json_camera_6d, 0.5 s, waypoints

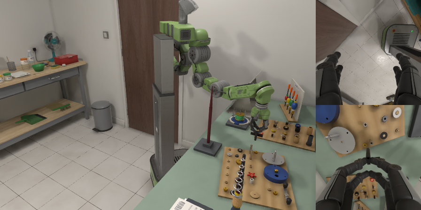R 555 137 1290, 11 85 51, -80 -23 55, 2, tips 18 -8 146, 18 10 146, -18 6 146, -18 -4 146. L 91 -263 2265, 2 91 41, 22 40 -89, 126, tips 18 74 147, 18 -74 147, -18 -74 147, -18 74 147. Base. Camera 820, -3 -91 -41
{"right": {"position": [0.555, 0.137, 1.290], "rotation": [-0.591, 0.468, -0.657, -0.800, -0.232, 0.554], "gripper": 0.002, "thumb": [0.018, -0.008, 0.146], "index": [0.018, 0.010, 0.146], "middle": [-0.018, 0.006, 0.146], "ring": [-0.018, -0.004, 0.146]}, "left": {"position": [0.091, -0.263, 2.265], "rotation": [0.976, -0.108, 0.188, 0.216, 0.398, -0.892], "gripper": 0.126, "thumb": [0.018, 0.074, 0.147], "index": [0.018, -0.074, 0.147], "middle": [-0.018, -0.074, 0.147], "ring": [-0.018, 0.074, 0.147]}, "base": [0.000, 0.000, 0.000]}

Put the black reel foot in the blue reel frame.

{"right": {"position": [0.551, 0.136, 1.290], "rotation": [-0.590, 0.470, -0.657, -0.800, -0.227, 0.556], "gripper": 0.000, "thumb": [0.018, 0.006, 0.139], "index": [0.018, -0.010, 0.136], "middle": [-0.018, -0.011, 0.136], "ring": [-0.018, 0.013, 0.135]}, "left": {"position": [0.087, -0.263, 2.265], "rotation": [0.976, -0.112, 0.186, 0.216, 0.397, -0.892], "gripper": 0.126, "thumb": [0.018, 0.074, 0.147], "index": [0.018, -0.074, 0.147], "middle": [-0.018, -0.074, 0.147], "ring": [-0.018, 0.074, 0.147]}, "base": [-0.095, -0.004, 0.166]}
